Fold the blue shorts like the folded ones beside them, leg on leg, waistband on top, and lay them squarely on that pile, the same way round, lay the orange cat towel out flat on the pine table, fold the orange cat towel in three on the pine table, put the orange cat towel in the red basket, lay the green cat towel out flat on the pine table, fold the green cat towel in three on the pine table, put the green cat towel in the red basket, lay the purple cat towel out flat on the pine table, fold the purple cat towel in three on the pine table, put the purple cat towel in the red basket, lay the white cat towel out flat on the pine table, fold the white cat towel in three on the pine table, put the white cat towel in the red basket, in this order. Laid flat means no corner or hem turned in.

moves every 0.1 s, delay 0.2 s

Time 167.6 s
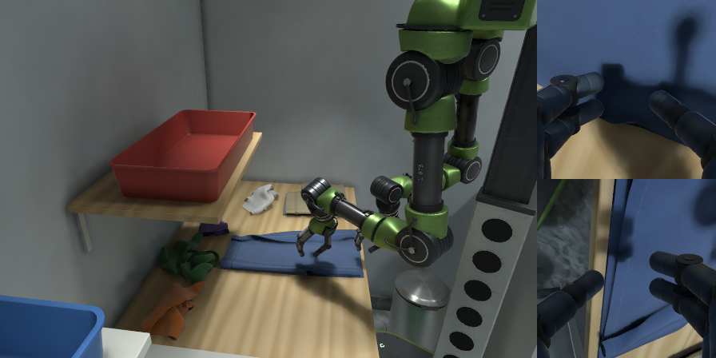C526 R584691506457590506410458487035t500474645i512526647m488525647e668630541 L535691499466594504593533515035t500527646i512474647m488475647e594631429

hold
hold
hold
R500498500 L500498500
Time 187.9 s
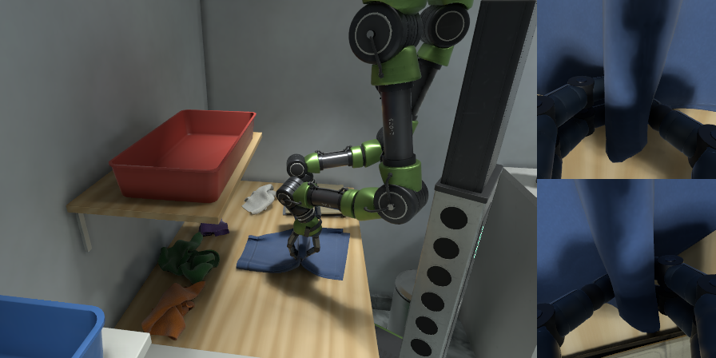C526 R535689545484599503402484514004t500490641i512511644m488511644e608608545 L528689494484599502598516486005t500509641i512488644m488488644e581608441

R499465501502500513500 L498466501501500512500m500519491
R499465501502500513500 L498465501501500513500
R498465501502500513500 L498465501502500513500t500478488
R498465502502500513500 L498465501502500513500
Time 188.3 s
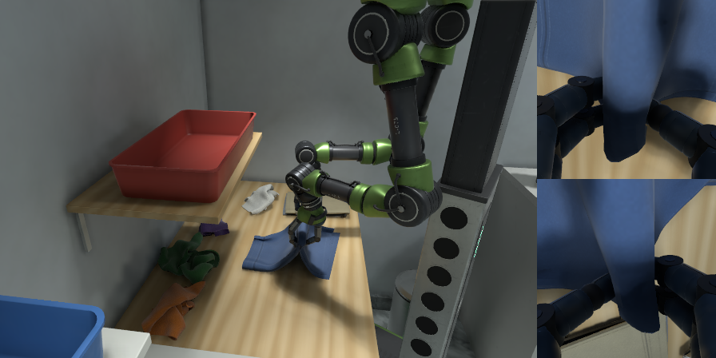C526 R533677546470595505406470513004t500491641i512511644m488511644e618610544 L526677495470595504594530487004t500509641i512487644m488488644e585606434

R497466502502500513500 L498466501502500513500m500520491
R497466503502500512500t500522488 L497466503502500513500
R497466504502500512500 L497466504502500512500
R498466506502500512500 L498466506502500511500i500521490
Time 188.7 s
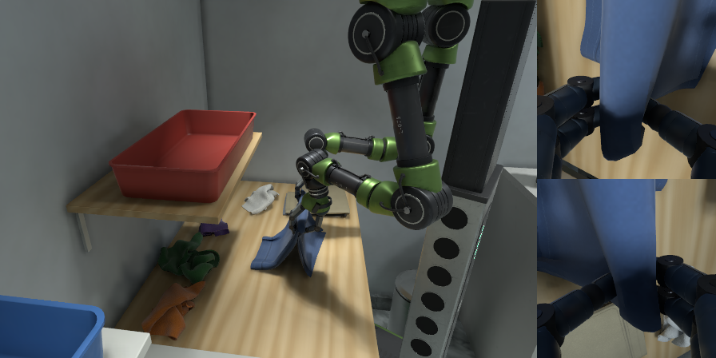C526 R532665546456590507411455513004t500491641i512511644m488511644e626611544 L525665495456590506589544487004t500508641i512487645m488488645e587603427

R498467509501499511500 L498466508502500511500
R498468512501499510500 L499467511502499511500m500521490
R498468514501500510500 L499468514501499510500
R499470517502500510500 L499470517501500509500i500522490
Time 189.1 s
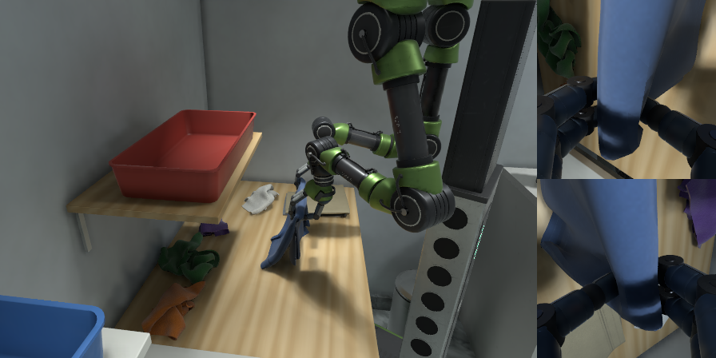C526 R531653549444583507418444511003t500491641i512512644m488512644e632611544 L524653497445583508582556488004t500508641i512487645m488487645e585602422

R498473520502500509500 L498473520501500509500
R497478524502500508500t500522488i500480491 L498477525502500509500
R497483528502500507500 L498482529502500508500t500479488m500522490
R497488532502500506500 L498487532
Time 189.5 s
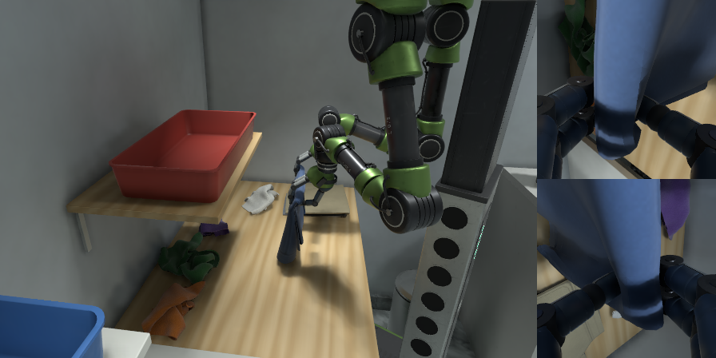C526 R529643555436576509425435510003t500491641i512512644m488512644e635611544 L523643503436576508576565490004t500508641i512486646m488487645e578603422

R497490534 L498491533501500504500
R497493534501500503500i500479490m500480491 L498493534i500523489
R497494534 L498494534
R497495534m500479490 L498495534501500501500m500522489
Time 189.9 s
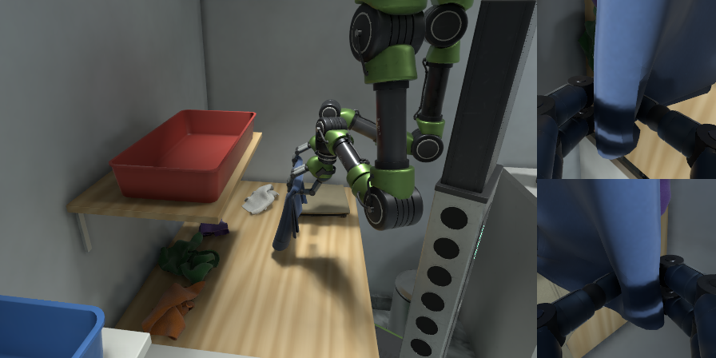C526 R528639566431572510429431509003t500492641i512512645m488512645e635611543 L521639514431572509571570491004t500507640i512486646m488487645e571607429

R497495534501501501500 L499495534
R498496534502501501500 L499495534501500501500
R498496534 L499496534
R499496534 L500497534501500501500
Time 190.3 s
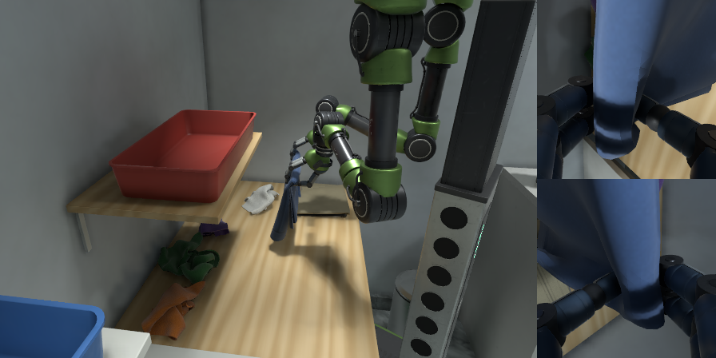C526 R526638578430571510430429509003t500492641i512512645m488512645e631611544 L520638526430571510570571491004t500507640i512486646m488487645e567610441

R498497535501500501500 L500497534
R498498535 L499497534
R498498535 L499497534501500500500
R499498534 L500498534
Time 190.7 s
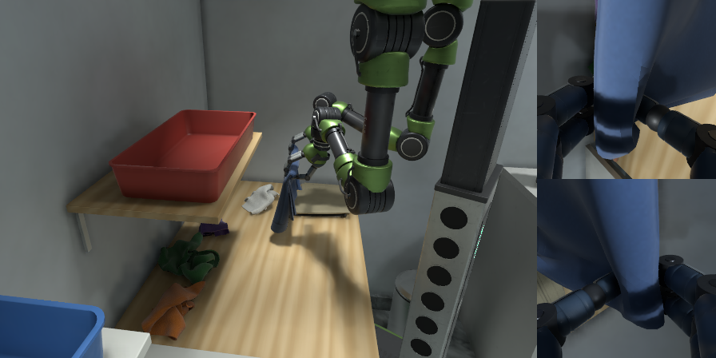C526 R525637590430570511430429508003t500492641i512512645m488512645e626611546 L520637538429570510570571492004t500507640i512486646m488487645e564611452

R499498534 L501499534501500500500
R499499534501500500500 L501499534
R499499534 L500499533502500501500
R500500534502500500500 L500499533
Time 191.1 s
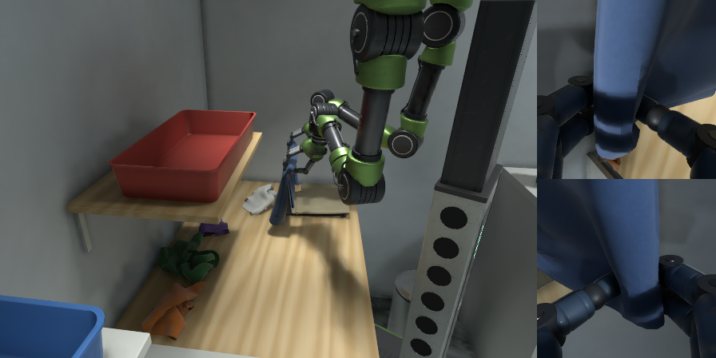C526 R524637602429570511430429508003t500492641i512512645m488512645e621610550 L519637550429570510570571492004t500507640i512486646m488487645e562611464

R500499534 L500499533
R500500534 L501499534
R499500534 L501500534
R499500534 L501501534501500499500
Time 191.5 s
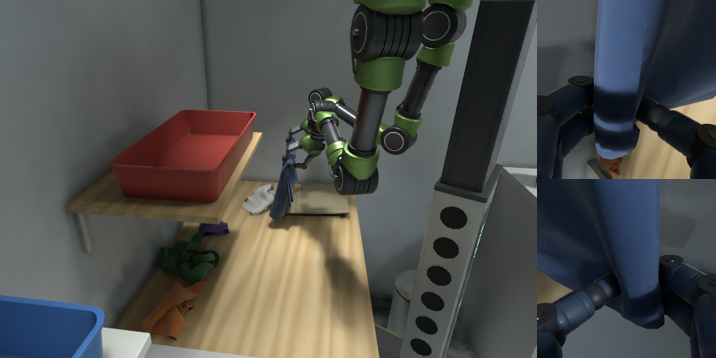C526 R524637614429570511430428506003t500492641i512512645m488512645e616609555 L519637562429569511569572493004t500507640i512486646m488487645e560609474

R500500534 L501501534
R500501533501500500500 L501501533
R500501532 L502501533501500500500
R501502530 L502501530
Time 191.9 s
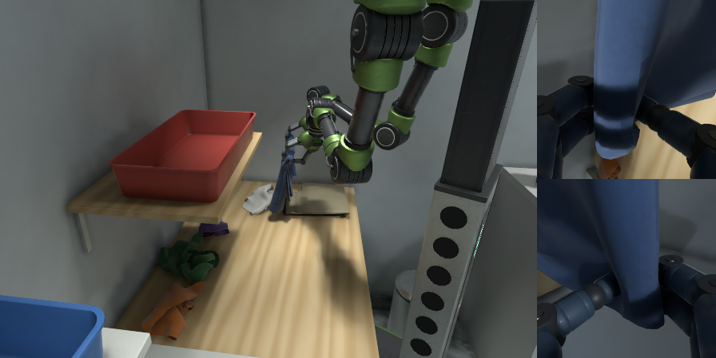C526 R523637626429570512430428506003t500492641i512512645m488512645e612607562 L519637574429570511569572494004t500507640i512486646m488487645e559606485

R500501527 L502501527
R501501521501501500500 L501501520
R500500515 L501500514501501500500
R501499508 L501499507
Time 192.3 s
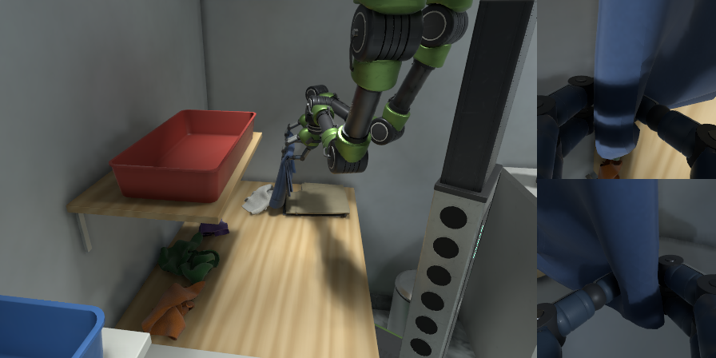C526 R523638637429570512430428506003t500492641i512512645m488512645e608605568 L519638585429570511569572494004t500507640i512486646m488487645e558603495

L501499502
L500499500501500500500
L500499499
hold
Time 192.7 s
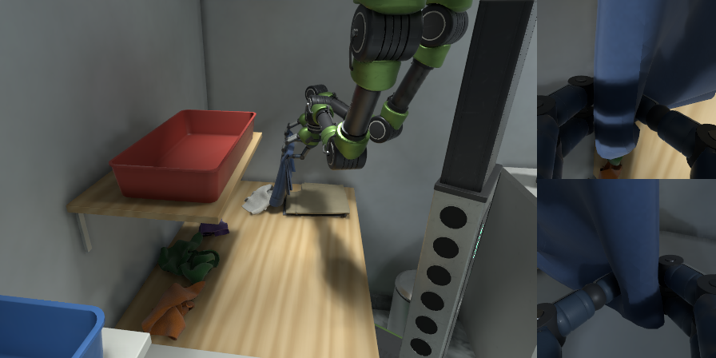C526 R523639640429570513430428506003t500492641i512512645m488512645e607604570 L519639588429570512569572494004t500507640i512486646m488487645e558601498

R500499499
hold
hold
R499498498 L500498497
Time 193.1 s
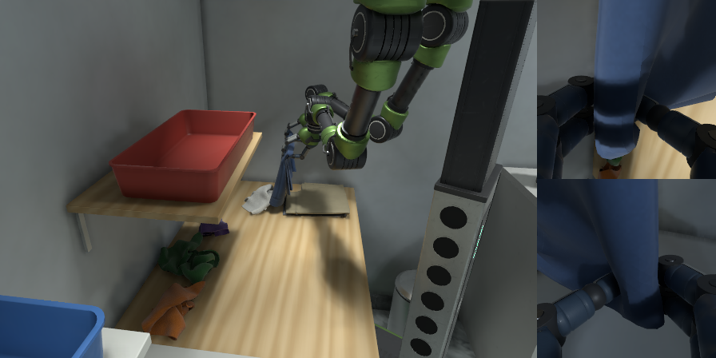C526 R523639640429570513430428506003t500492641i512512645m488512645e607604570 L519639588429569512569572494004t500507640i512486646m488487645e558601498

hold
hold
hold
hold
